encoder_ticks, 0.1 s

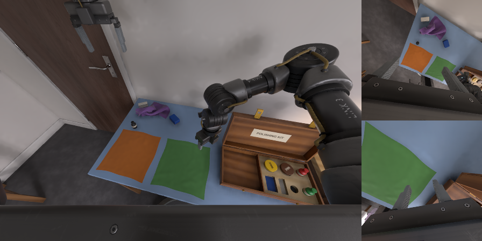R joints 97 16 -113 121 -69 -5 159, 408 -122 102, -1 0 -100, 56 -83 0, 56. L joints 137 7 -145 58 -83 62 121, 601 265 469, 0 0 -100, 0 -100 0, 110. Torso joints 738. Base. Head 0 52. Camera 126 0 647, 62 0 -78, 0 -100 0
3147,2231,766,3425,1266,1995,3857,56,3602,2130,397,2711,1102,2751,3421,110,738,0,0,2048,2047,2636

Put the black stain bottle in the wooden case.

3148,2228,766,3424,1266,1996,3859,56,3602,2134,399,2713,1102,2749,3421,110,738,0,0,2061,2048,2635
